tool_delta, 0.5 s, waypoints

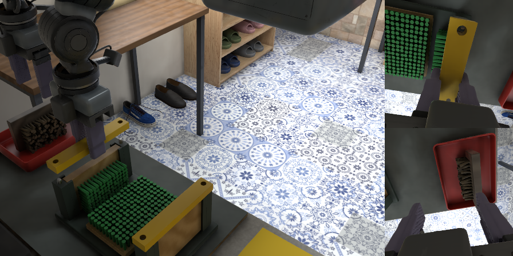R -311 404 696, 0 100 0, -77 -1 63, 75. L -179 446 552, 0 100 0, -78 0 63, 25. Base. Camera 1488, 0 60 80, 100 1 0

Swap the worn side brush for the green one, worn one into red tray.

R500498500501500500500 L500498499501500500475 B500487500
